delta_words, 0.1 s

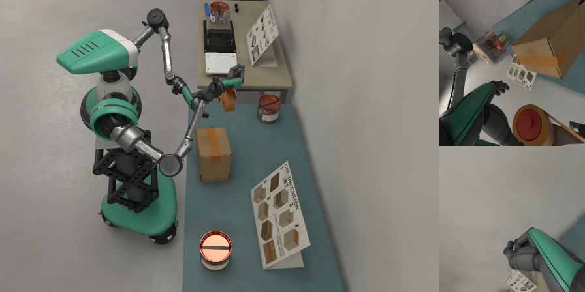R 120 832 1167, 22 -28 93, 96 23 -15, 0, tips 35 66 102, 21 42 64, 6 41 64, -10 37 60, -22 34 59. L -15 1036 1135, 99 10 1, 3 -38 93, 96, tips 15 23 118, 21 -117 117, 4 -118 118, -13 -118 115, -28 -115 94. Base. Camera 2209, 3 77 64, 100 -4 0

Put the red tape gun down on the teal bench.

R up 1 tipaway 0t500501500i500500500r500506491l499506488 L right 2 up 3 away 3 tipaway 2 cw 1 tipright 1t501508495i500493495m500493495r500493495l499494495 B500500500
